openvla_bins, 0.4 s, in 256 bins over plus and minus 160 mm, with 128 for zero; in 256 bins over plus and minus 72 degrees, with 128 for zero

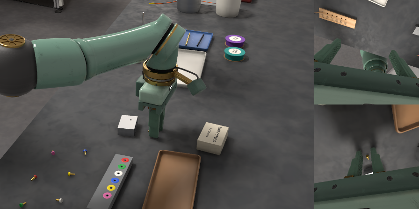R -2 51 936, -6 84 53, -32 49 -81, 20. L -72 -290 1041, -3 84 54, -9 54 -84, 110. Camera 563, 3 -84 -54

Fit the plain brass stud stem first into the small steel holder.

128 129 129 128 128 128 32 128 128 128 128 128 128 255
